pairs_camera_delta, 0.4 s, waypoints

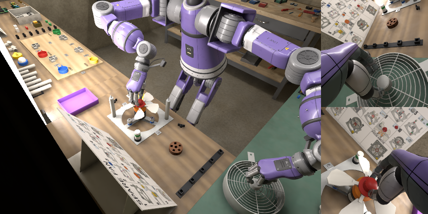R -98 -29 907, -3 71 70, -46 61 -64, 17, tips 12 30 123, 22 66 125, 5 59 123, -10 43 56. L 332 241 669, -4 72 69, 99 10 -4, 43, tips 15 -18 125, 23 -75 125, 6 -76 125, -10 -40 66. Base. Camera 727, 4 -72 -70

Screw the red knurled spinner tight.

R: position x=+4 y=+1 z=-1 rotation rx=-2.0 ry=+38.2 rz=+37.0 grip=-17 thumb thumb_x=+12 thumb_y=+32 thumb_z=-14 index index_x=-2 index_y=-22 index_z=-8 middle middle_x=+0 middle_y=-7 middle_z=-3 ring ring_x=+0 ring_y=+0 ring_z=+0 | L: position x=+1 y=+1 z=+0 rotation rx=+0.1 ry=+0.0 rz=+0.0 grip=-1 thumb thumb_x=+0 thumb_y=+0 thumb_z=+0 index index_x=+0 index_y=+0 index_z=+0 middle middle_x=+0 middle_y=+0 middle_z=+0 ring ring_x=+0 ring_y=+0 ring_z=+0 | base forward=+0 left=+0 turn_left=+0.0
